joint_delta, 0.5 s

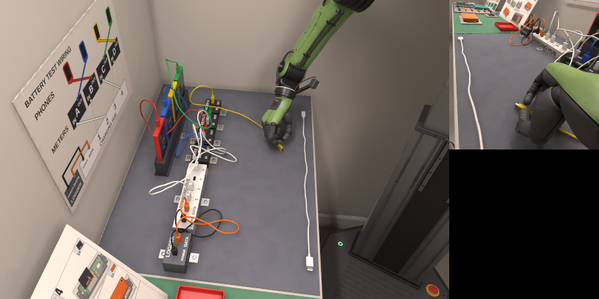R joints -51 41 58 43 70, 78 -450 15, 21 40 -89, 95 -31 8, 1, tips 17 35 106, 18 59 107, 6 44 74, -10 40 66. Torso joints 896. Base. Camera 838 -174 824, -58 -37 -73, -54 84 0

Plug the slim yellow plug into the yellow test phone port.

R503499502489502499t501509496i501492496m500500496r500500497 B500500500
